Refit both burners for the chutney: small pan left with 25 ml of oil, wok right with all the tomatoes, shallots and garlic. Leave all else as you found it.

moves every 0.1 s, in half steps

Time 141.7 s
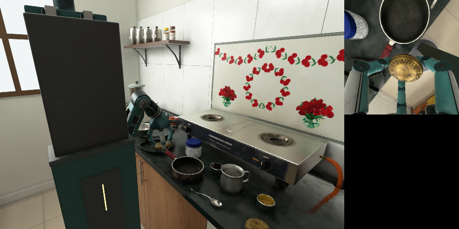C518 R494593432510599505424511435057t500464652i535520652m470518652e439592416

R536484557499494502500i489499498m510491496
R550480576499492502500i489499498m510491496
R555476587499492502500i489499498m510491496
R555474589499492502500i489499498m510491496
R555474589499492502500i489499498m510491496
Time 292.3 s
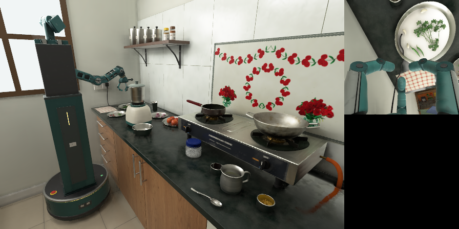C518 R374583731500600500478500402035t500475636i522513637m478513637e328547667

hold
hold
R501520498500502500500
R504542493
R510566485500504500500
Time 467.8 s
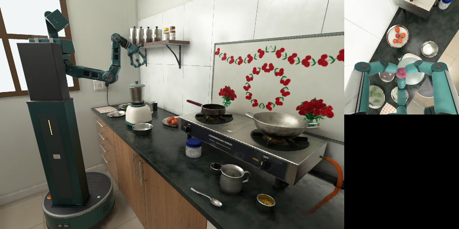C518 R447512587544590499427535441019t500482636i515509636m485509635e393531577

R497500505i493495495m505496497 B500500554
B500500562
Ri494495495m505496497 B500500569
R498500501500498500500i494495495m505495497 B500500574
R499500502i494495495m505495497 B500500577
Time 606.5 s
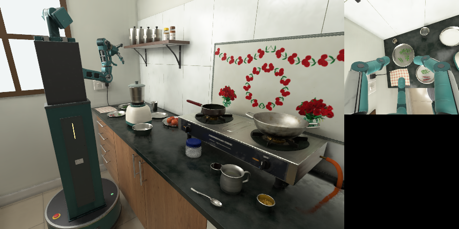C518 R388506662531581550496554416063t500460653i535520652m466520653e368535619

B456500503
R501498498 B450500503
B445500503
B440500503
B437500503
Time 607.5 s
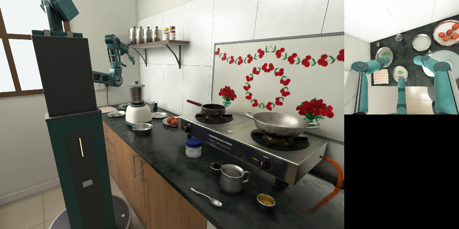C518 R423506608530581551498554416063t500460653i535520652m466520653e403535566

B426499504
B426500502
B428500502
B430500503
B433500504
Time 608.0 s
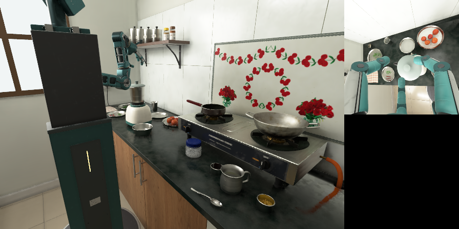C518 R444506577529581552499554416063t500460653i535520652m466520653e424535535

B435500503
B438500504
B442500503
B447500503
B452500503
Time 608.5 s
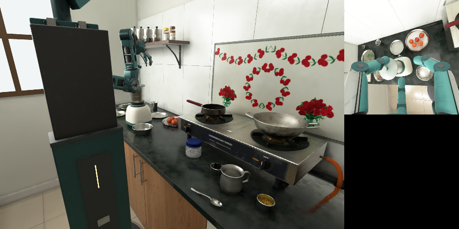C518 R461506552528581552500554416063t500460653i535520652m466520653e443535509

B457500503
B463500502
B470500501
B477500501
B483500501
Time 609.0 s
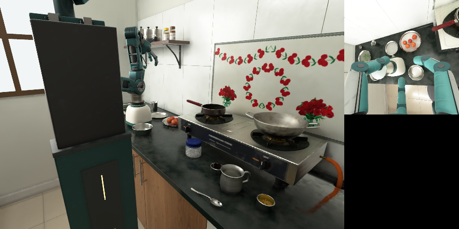C518 R471506539528581552500554416063t500460653i535520652m466520653e453535494

B489500500
hold
hold
hold
hold
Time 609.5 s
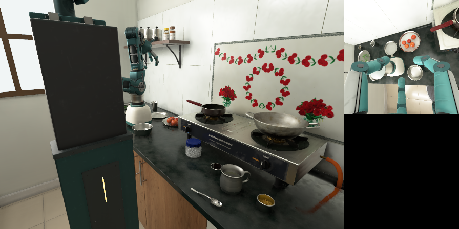C518 R471506538528581552500554416063t500460653i535520652m466520653e455535492

hold
hold
R500504500
R498516501e500516500
R498530501e500530500
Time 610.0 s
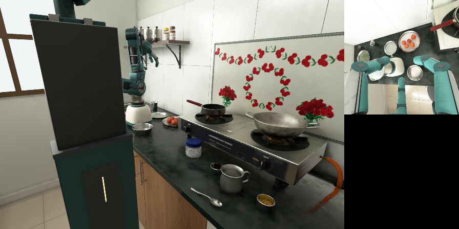C518 R471509538528581552500554416063t500460653i535520652m466520653e455537492

R500542500e500542500
R502552499e499552498
R502552499e499552498
R500546500e499548498
R498538501e500538500
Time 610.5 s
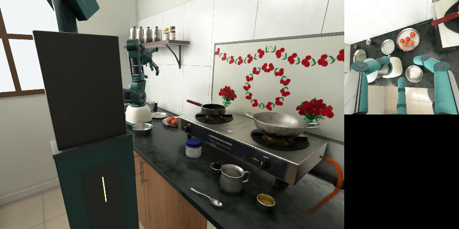C518 R471522538528581552500554416063t500460653i535520652m466520653e454549492

R498538499e500540500
R499538498e500538500
R500536500e500536500
R500534500e500536500
R500532500e501534502
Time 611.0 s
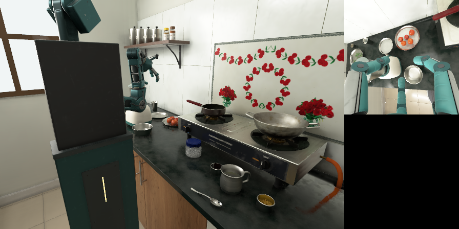C518 R471531538528581552500554416063t500460653i535520652m466520653e454560492

R500530500e503530503
R500520500e501520504
hold
hold
hold
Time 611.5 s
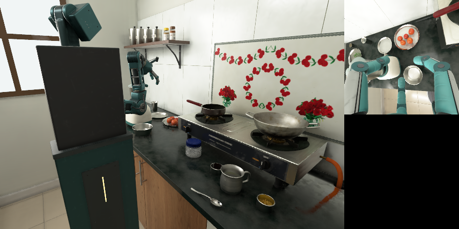C518 R471535538528581552500554416063t500460653i535520652m466520653e455564492

hold
hold
R511522511499500502500
R525546524497500503500
R537570536495502505500
R543582542494502508500
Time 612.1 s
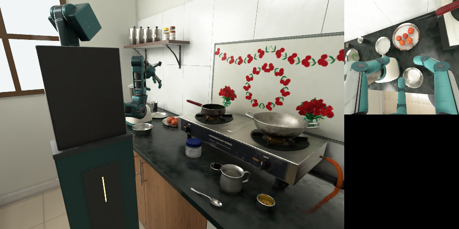C518 R476543542526582550498552415063t500460653i535520652m466520653e455570490

R547588545494502508500
R549588545495502505500
R548590547495502505500
R548590547495502505500
R548590547495500505500
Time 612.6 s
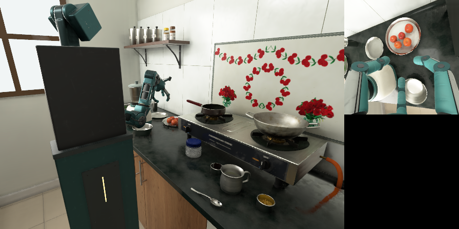C518 R489567555521587544493546412063t500460653i535520652m466520653e454581485

R548590547495500505500
R550590547496502507500
R547588545496502507500
R545582544495502505500
R542576540495502505500
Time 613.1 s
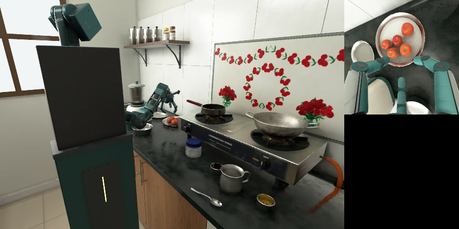C518 R501592567516591539490540409063t500460653i535520652m466520653e456580484

R534558532497502503500
R523540523499502502500
R514522515
R508512508
R503506503
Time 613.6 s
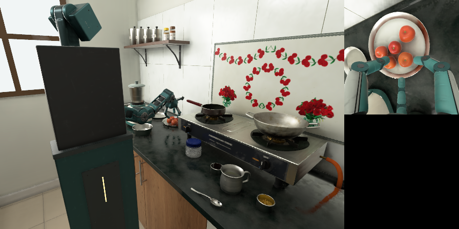C518 R507602573514592536488538408063t500460653i535520652m466520653e458574485

R502502499500500500500
R500500500
hold
R500502500t500499500i501500500m499501500
R501520502
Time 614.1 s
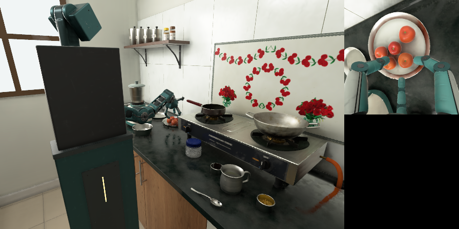C518 R507603573514592537488538408063t500460653i535520652m466520653e458574485

R502540501500498500500
R503550503
R504550505
R504542505
R502532506
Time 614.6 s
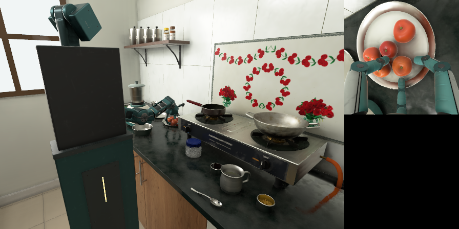C518 R508615574513592536488538408064t500460653i535520652m465520653e458576485

R501520504
R501514502
hold
R500508500
Rm498501500
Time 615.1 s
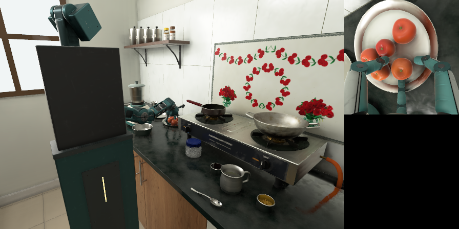C518 R508617575513592537488538408063t500460653i535520652m466519652e458574485

hold
hold
Rt500505500i496498500m503498500
hold
Rt500505500i496498500m504498500
Rt500505500i496498500m504498500
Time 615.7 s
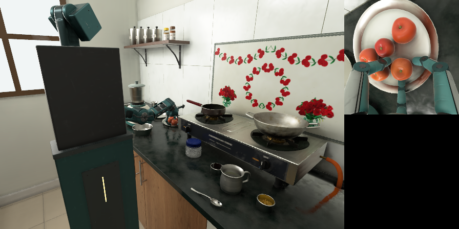C518 R508618574513592537488538408054t500465652i531518652m470517652e458575485

Rt500505500i496498500
Rt500505500i496498500m503498500
Rt500505500i496498500m503498500
Rt500501500i499500500m503498500
Rt500502499i498499499m501500500
Rt500506498i493496498m506497498
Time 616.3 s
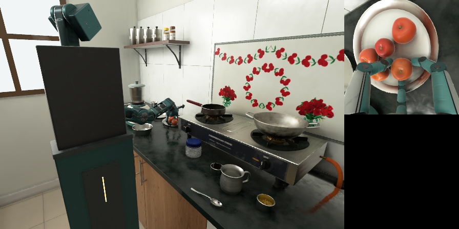C518 R508618574513592537488538408047t500469653i529516653m473516652e458575485

Rt500510497i487493496m511494496
Rt500512496i485491494m514492494
hold
Rm512493495
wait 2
R498476494
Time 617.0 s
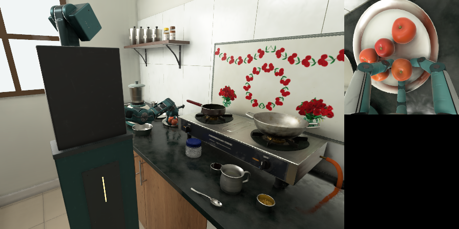C518 R508618574513592537488538408042t500472652i526515652m475515651e458575485

R495452489
R488428485
R478412481
R465408478
R456412475
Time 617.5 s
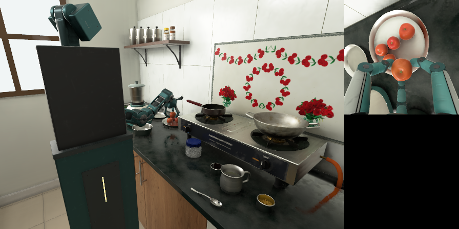C518 R504599570514592537488539408042t500472652i526515652m475515651e457578484

R448416475498498499500
R444418476
R442418476
R441418474
R439416475
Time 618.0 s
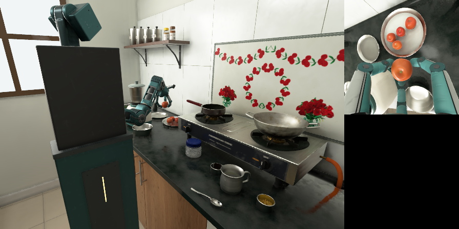C518 R489577563514592537489538408042t500472652i526515652m475515651e453577487

R442416476498498499500
R442418476
R444420476
R453432480
R465448485499500498500
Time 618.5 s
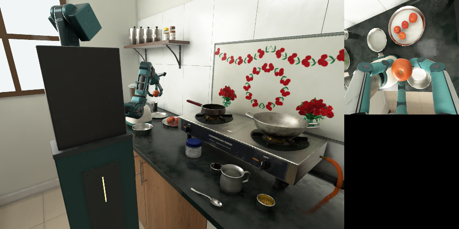C518 R475556557515592536490538408042t500472652i526515652m475515651e450569494

R479472491
hold
hold
Rt500509497i487493495m512494495
hold
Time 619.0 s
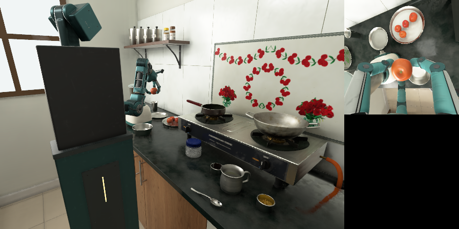C518 R472553556516592536491538408042t500472652i526515652m475515651e449566495

R500498500 B500500497
B500500490
B500500482
B500500475
B500500468
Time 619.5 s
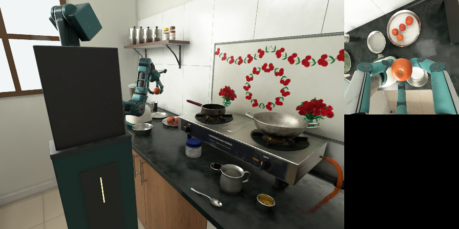C518 R479552553517592535487538408042t500472652i526515652m475514651e453566494

R501500498 B500500461
B500500454
B500500449
R502500499 B500500443
B500500438
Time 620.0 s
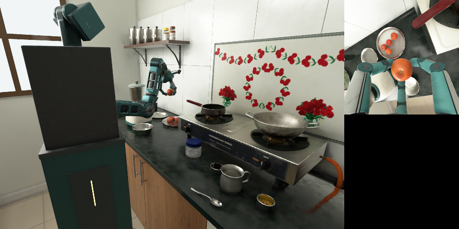C518 R504553541523592532471538412042t500472652i526515652m475514651e468566486

B500500433
Ri487494496m512494496 B500500429
B500500425
R499498498 B500500422
Ri487494495m512494495 B500500419
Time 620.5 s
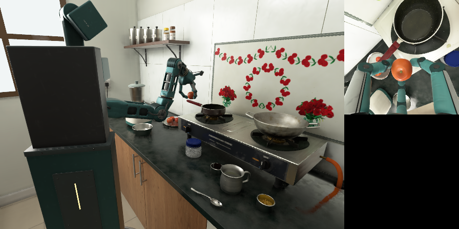C518 R537553514531592524448538423042t500472652i526515652m475514651e487566471

Ri487494495m512494495 B500500417
Ri487494495m512494495 B500500416
Ri487494495m512494495 B500500414
Ri487494495m512494495 B500500414
Ri487494495m512494495 B500500415
